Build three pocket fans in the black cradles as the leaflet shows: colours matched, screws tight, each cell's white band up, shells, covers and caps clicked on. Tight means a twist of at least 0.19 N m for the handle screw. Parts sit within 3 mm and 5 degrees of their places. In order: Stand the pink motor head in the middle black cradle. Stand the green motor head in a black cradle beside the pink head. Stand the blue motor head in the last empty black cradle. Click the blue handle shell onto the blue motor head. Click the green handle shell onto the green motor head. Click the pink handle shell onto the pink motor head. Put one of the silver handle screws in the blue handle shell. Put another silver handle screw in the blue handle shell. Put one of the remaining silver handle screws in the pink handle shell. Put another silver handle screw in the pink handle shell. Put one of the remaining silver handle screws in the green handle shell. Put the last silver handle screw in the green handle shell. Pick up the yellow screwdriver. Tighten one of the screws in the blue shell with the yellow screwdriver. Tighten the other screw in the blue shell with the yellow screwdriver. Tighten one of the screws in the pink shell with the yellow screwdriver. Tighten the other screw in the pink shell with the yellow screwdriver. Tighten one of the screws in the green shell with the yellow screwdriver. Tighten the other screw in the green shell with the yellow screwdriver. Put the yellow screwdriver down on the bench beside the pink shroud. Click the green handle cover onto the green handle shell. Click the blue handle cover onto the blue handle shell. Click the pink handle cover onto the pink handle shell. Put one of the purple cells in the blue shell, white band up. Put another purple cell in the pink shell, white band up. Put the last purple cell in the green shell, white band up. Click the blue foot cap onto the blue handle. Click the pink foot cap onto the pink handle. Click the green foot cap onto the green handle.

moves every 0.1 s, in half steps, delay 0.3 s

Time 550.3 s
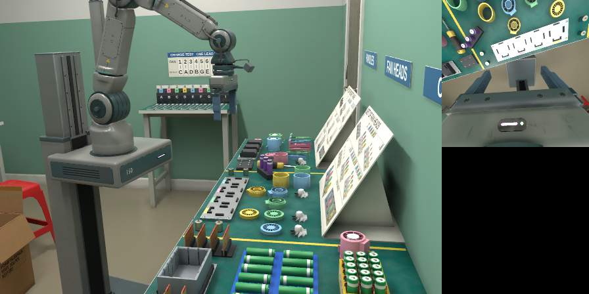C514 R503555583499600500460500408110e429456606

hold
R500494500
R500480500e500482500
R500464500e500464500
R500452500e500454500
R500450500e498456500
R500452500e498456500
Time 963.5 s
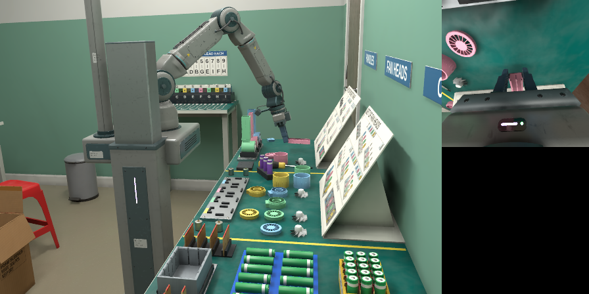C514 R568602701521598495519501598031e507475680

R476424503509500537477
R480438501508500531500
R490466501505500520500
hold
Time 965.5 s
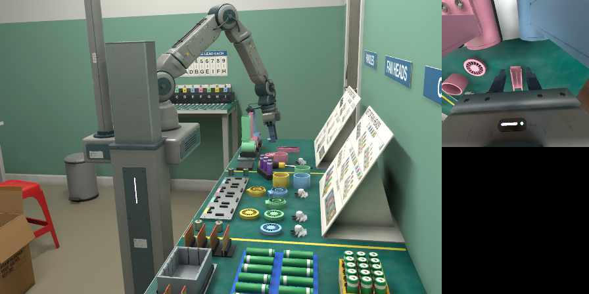C514 R556607704516599495524501597042e505475684

R502504500
R504522499
R506540499
R508544499502500498500
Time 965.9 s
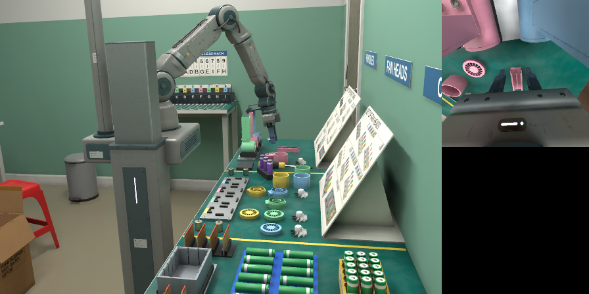C514 R556607704516599495524501597042e505475684

R508536499
R504520497
hold
hold
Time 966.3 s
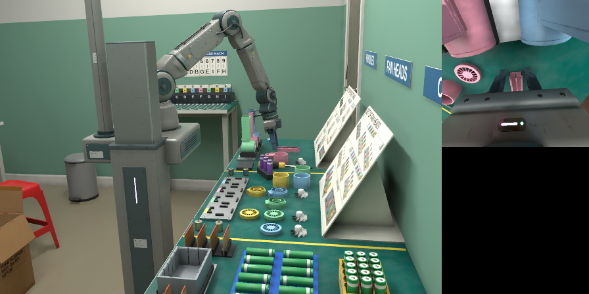C514 R558615704517598496524500597042e509481686

hold
R500500500500500500460
R500500500500500500460
R500500500500500500460
hold
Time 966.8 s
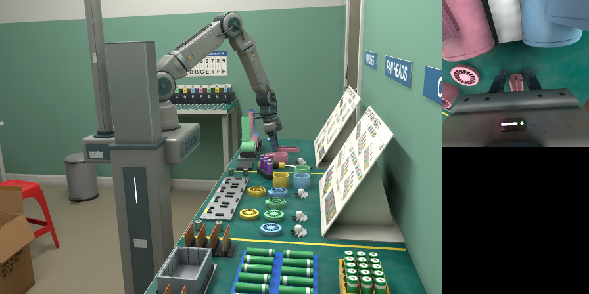C514 R558616704517598496524500597042e509482687

R500496500
R498478500
R498456500501500504500
R494434501502500512500
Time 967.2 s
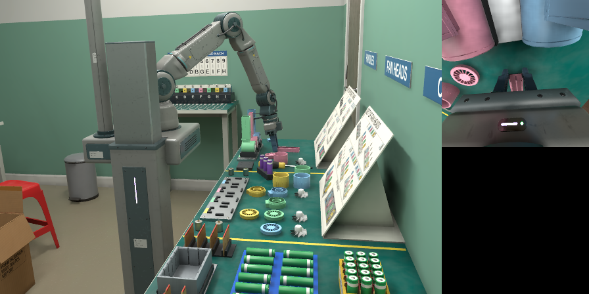C514 R558616704517598496524500597030e509482687

R488418500505500522500
R482408499507498533500e503460421
R478400499508498541500
R478400503511498547500
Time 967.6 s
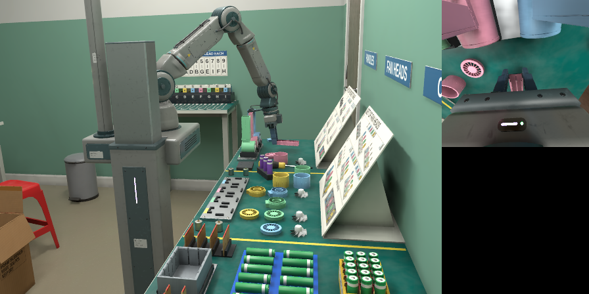C514 R556604704510599497524501597030e508474678

R476402501511498551500
R476404501512498555500
R476404501512500555500
R476404501512500557500
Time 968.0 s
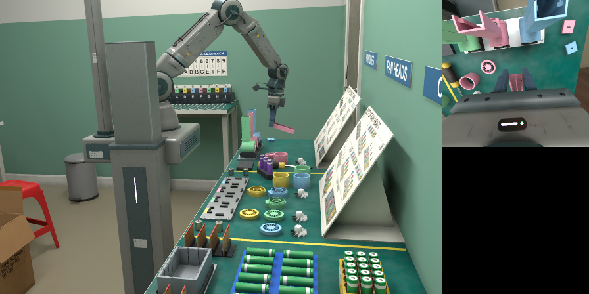C514 R552583704479598503523502597030e509469664

R476404501514498557500
R476402499514498557500
R474402500514498555500
R469400498512498555500
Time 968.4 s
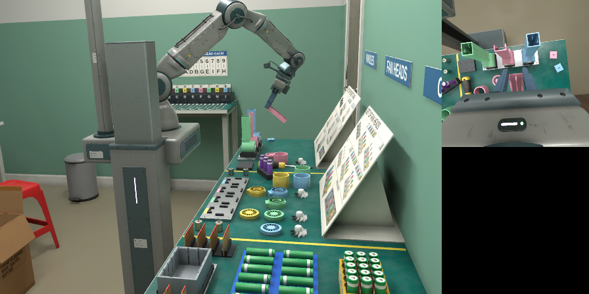C514 R547563705443582511522502598030e514474657

R463404497512498555500
R443428494512500553500
R422458489511500551500
R417502487510500545500
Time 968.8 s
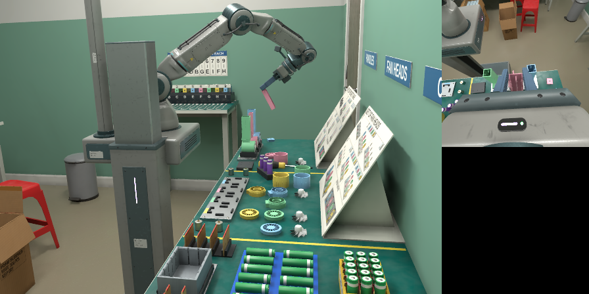C514 R541543704417554516520502598030e518478654

R428538490510500539500
R452566493506500527500
R475572495504500514500
R492568497
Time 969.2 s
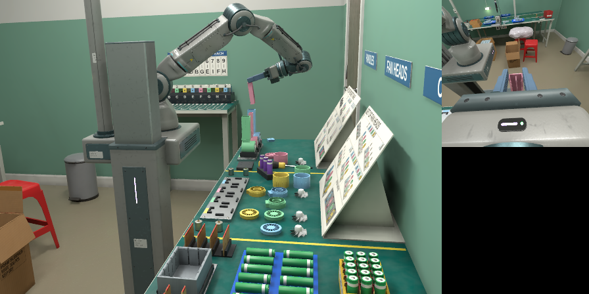C514 R525541702405524519520501598030e520480649

R500556498
R502534500500500500500
hold
hold
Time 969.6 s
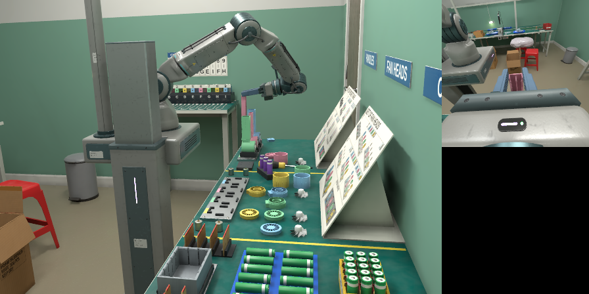C514 R522555701403517520520500598030e525488649

hold
hold
R508514499
R514530500498500498500
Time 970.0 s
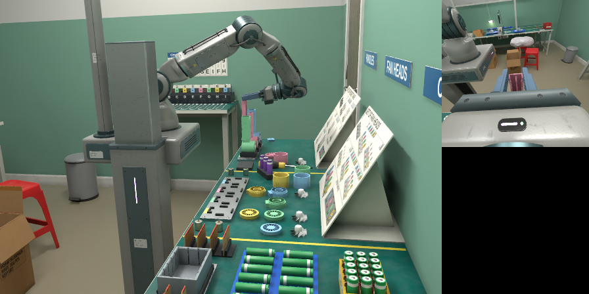C514 R522556701403517519520500598030e525489649

R514542500497502496500
R510544501e510524511
R506540499
R502536500
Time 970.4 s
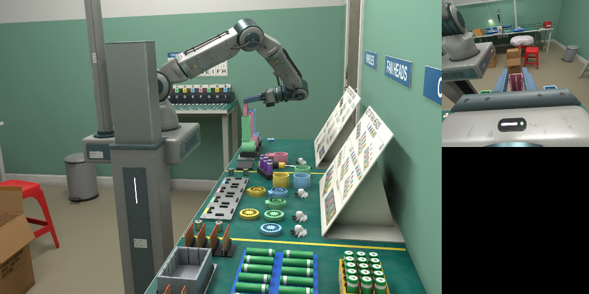C514 R525561701404518520520501598030e527493650

R502530498
R500526498500500498500
R500520500
R500516502
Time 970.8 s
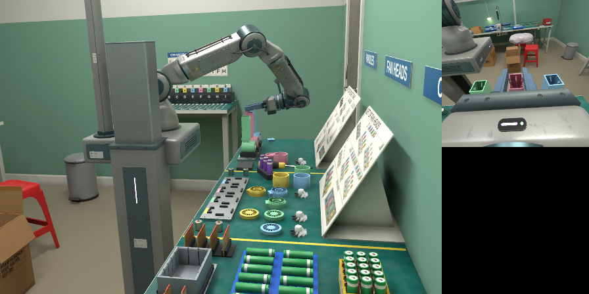C514 R525569701404519520520501598030e529498651

R502516500
R502514500
R502508500
R502502500
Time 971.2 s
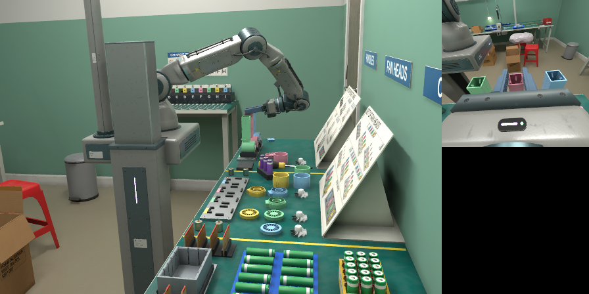C514 R525571701404518520520500598030e530500652

R502498500
R502494500
hold
hold
R500498500
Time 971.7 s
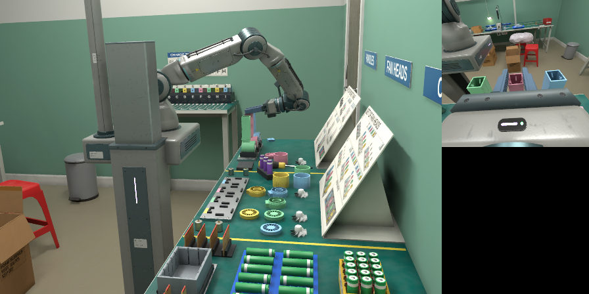C514 R525571701404519520520501598030e530499651

hold
hold
R502502500
R502504500
R500506500
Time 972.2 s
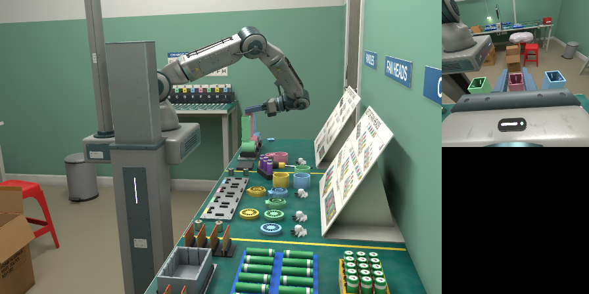C514 R525570701404519520520501598030e530499651

hold
R500502500
hold
hold
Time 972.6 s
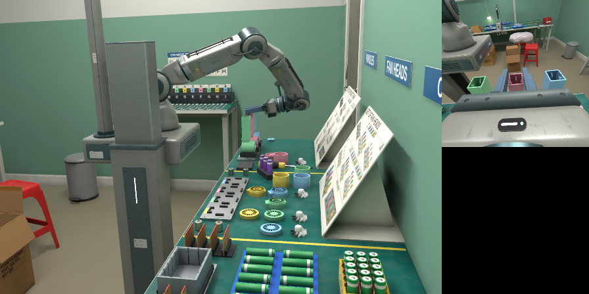C514 R525571701404519520520501598030e530499651

R500502500500500500510
R500502500500500500508
hold
hold
hold
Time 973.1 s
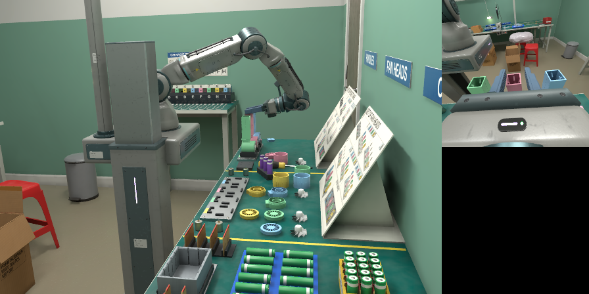C514 R525571701404519520520501598038e530499651

hold
R505480495498500498500
R512460484495500497500
R512454458488502488500
R509462432477506481500
R506470416468508472500
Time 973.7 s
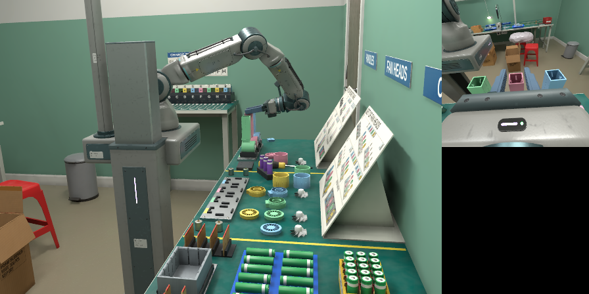C514 R526568700404520520520502598038e529496651

R506478410463512467500
R506486410460514463500
R507492408460518461500
R510500412460520459500
